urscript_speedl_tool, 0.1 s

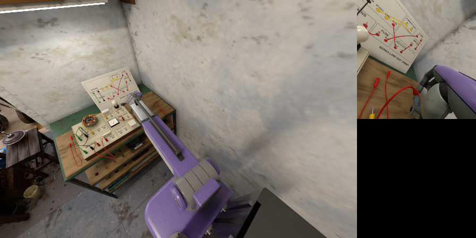R -342 679 777, 6 95 32, -25 -29 92, 0, tips 17 38 103, 19 59 104, 7 33 70, -8 29 64, -17 31 57. Base. Head -42 50. Camera 1673, 0 76 65, 100 0 0

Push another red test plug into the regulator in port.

speedl(in_tool([0.052, -0.152, -0.068, 0.03, 0.52, 0.96]), a=5)
rq_move(255)
set_thumb([0.000, 0.000, 0.000])
set_index([0.000, 0.000, 0.000])
set_middle([0.000, 0.000, 0.000])
set_ring([0.000, 0.000, 0.000])
set_little([0.000, 0.000, 0.000])
set_base([0.000, 0.000, 0.00])
set_head([0.00, 0.00])
